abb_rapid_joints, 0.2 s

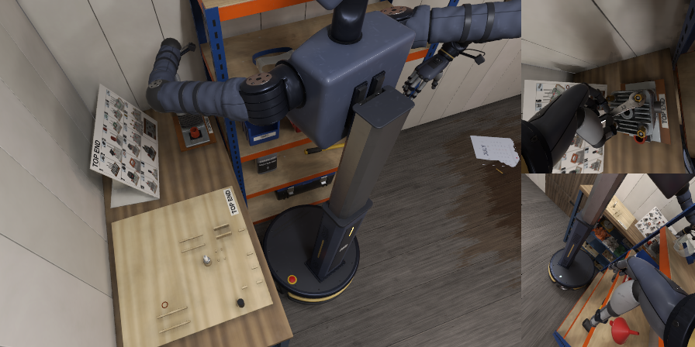R joints 72 143 -118 115 124 -70 -132, 17 -467 242, 0 0 -100, 13 99 0, 96, tips 15 -12 123, 21 106 124, 4 106 125, -13 107 122, -28 104 102. L joints 70 34 -82 66 58 -78 48, 623 276 199, -41 7 -91, -88 -29 37, 2, tips 18 -33 107, 19 -56 109, 6 -45 63, -10 -43 56, -22 -42 51. Torso joints 931. Base. Camera -416 558 1135, 47 -30 -83, -58 -81 -4
T_ROB_R: MoveAbsJ [71.9,143.0,-117.8,115.3,123.6,-69.8,-132.0], vmax, fine, tool0;
T_ROB_R: g_MoveTo 96.0;
T_ROB_R: Set_thumb [15.0,-12.0,123.1];
T_ROB_R: Set_index [21.1,105.7,124.2];
T_ROB_R: Set_middle [4.0,106.2,125.3];
T_ROB_R: Set_ring [-12.5,106.7,121.6];
T_ROB_R: Set_little [-28.1,104.4,102.2];
T_ROB_L: MoveAbsJ [70.0,33.9,-82.3,66.0,58.2,-77.7,48.3], vmax, fine, tool0;
T_ROB_L: g_MoveTo 2.3;
T_ROB_L: Set_thumb [18.4,-33.2,107.3];
T_ROB_L: Set_index [19.4,-55.8,108.5];
T_ROB_L: Set_middle [6.4,-45.2,62.5];
T_ROB_L: Set_ring [-10.0,-42.8,55.8];
T_ROB_L: Set_little [-21.8,-42.0,50.7];
Set_torso [931.3];
Set_base [0.0,0.0,0.0];

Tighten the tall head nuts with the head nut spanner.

T_ROB_R: Set_thumb [14.9,-11.9,123.1];
T_ROB_R: Set_index [21.1,105.6,124.3];
T_ROB_R: Set_middle [3.9,106.2,125.3];
T_ROB_L: MoveAbsJ [70.0,34.1,-82.3,66.2,58.2,-77.6,48.3], vmax, fine, tool0;
T_ROB_L: g_MoveTo 0.0;
T_ROB_L: Set_thumb [18.6,-39.7,103.3];
T_ROB_L: Set_index [19.9,-51.2,106.5];
T_ROB_L: Set_middle [6.3,-45.3,62.5];
T_ROB_L: Set_ring [-10.1,-43.0,55.4];
T_ROB_L: Set_little [-21.4,-41.5,51.6];
Set_base [0.2,0.0,0.0];
